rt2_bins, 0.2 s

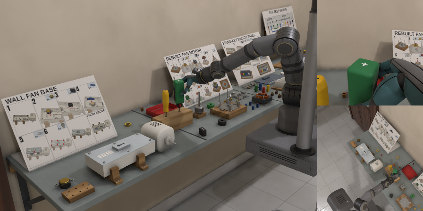R 508 228 176, 42 54 -74, 86 -49 13, 56, tips 12 5 104, 18 73 105, 3 74 105. Base. Camera -574 1328 703, 70 -62 -36, -68 -73 -5

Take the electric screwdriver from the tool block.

0 129 129 129 107 145 125 84 128 126 128 128 128 128 128 127 128 128 128 128
